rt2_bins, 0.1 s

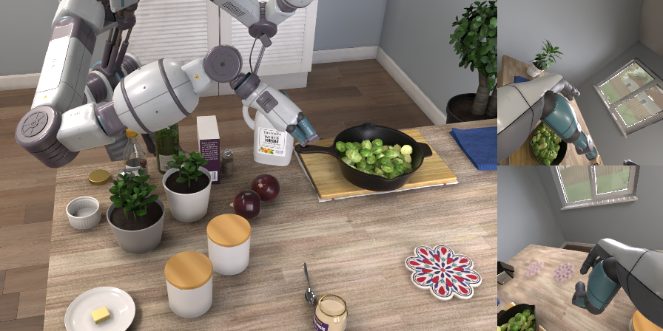R 793 -272 362, 35 59 -73, 83 -56 -6, 10, tips 24 37 134, 26 80 135, 9 54 93. L 652 306 509, 40 -90 -16, -91 -42 6, 119, tips 21 13 152, 30 -130 154, 6 -130 154. Camera 1230 -1249 1067, -42 68 -61, 84 54 2

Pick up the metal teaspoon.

0 130 135 112 119 129 146 234 128 128 128 128 128 128 128 128 128 128 128 128 128 128 128 0 128 128 128 128 128 128 128 128 128
